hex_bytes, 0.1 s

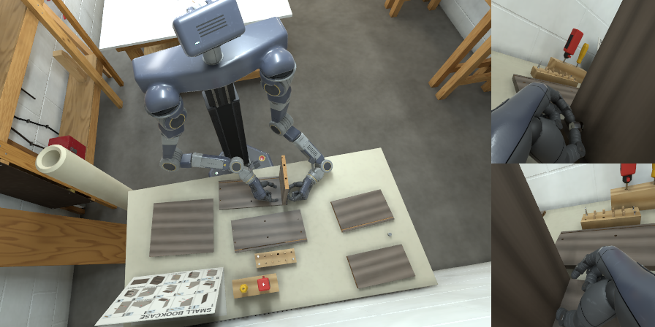R 47 1193 357, 77 64 5, 6 0 -100, 32, tips 15 15 124, 15 79 125, 7 44 74, -10 40 66, -22 40 59. L 101 1217 355, -93 34 -15, -5 29 95, 3, tips 18 -34 106, 18 -58 108, 6 -44 65, -10 -42 58, -21 -41 53. Base. Camera 2031, -7 91 40, 100 8 0

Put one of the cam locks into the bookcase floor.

800800800800800800AC180080080080080080080080080080080080080080080080F7FD811800800800FEC800800800800800800800800800800800800800800800800800800
